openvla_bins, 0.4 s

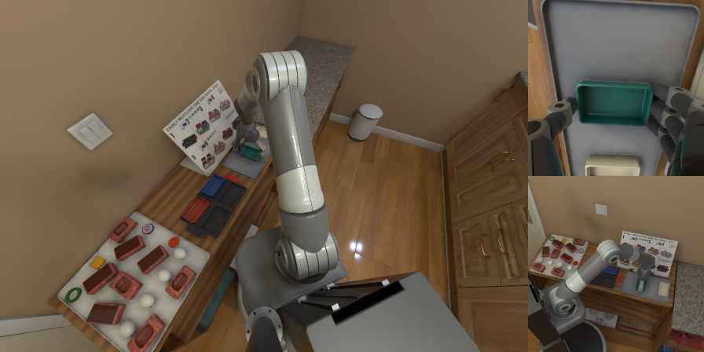R -76 -137 987, 0 54 84, -90 -37 24, 108, tips 0 -69 176, 30 62 178, 0 62 178, -30 62 178. Base. Camera 789, 0 -55 -84

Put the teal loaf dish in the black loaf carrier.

127 122 113 128 131 132 155 128 129 128 128 126 128 128 127 128 128 128 128 128 128 128
